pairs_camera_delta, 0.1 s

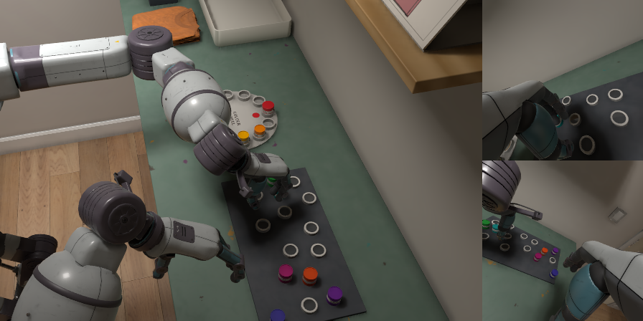R -84 206 971, 0 67 74, 100 -4 4, 119, tips 21 -14 152, 30 130 154, 6 130 155. L 62 91 1255, -1 66 75, -83 41 -37, 40, tips 21 -28 153, 34 -88 155, 9 -89 155. Base. Camera 1088, 0 -67 -74

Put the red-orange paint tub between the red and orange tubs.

R: position x=+0 y=+0 z=+0 rotation rx=+0.1 ry=+0.0 rz=+0.0 | L: position x=+25 y=+36 z=-32 rotation rx=-0.2 ry=+0.5 rz=-0.3 grip=+1 thumb thumb_x=+0 thumb_y=+0 thumb_z=+0 index index_x=+0 index_y=+0 index_z=+0 middle middle_x=+0 middle_y=+0 middle_z=+0 | base forward=+0 left=+0 turn_left=+0.0
